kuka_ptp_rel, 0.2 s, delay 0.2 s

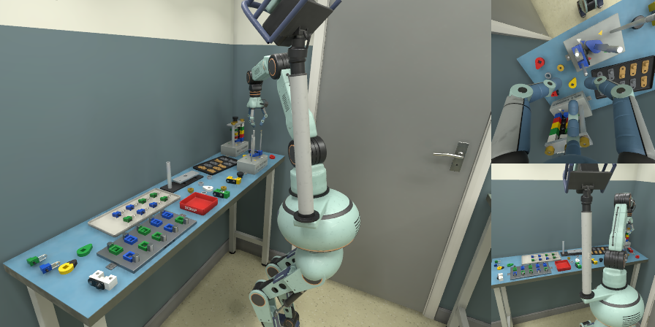R joints 44 19 82 4 76 -80, 358 -346 232, -8 1 -100, 82 57 -6, 41, tips 0 -28 146, 25 14 147, -25 15 147. Torso joints 244. Base. Camera -302 1072 597, 42 -83 -36, -89 -46 3

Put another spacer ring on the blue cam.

PTP_REL {A1 2.60, A2 6.25, A3 -2.85, A4 0.94, A5 -4.27, A6 11.32}
GRIP(41.4)
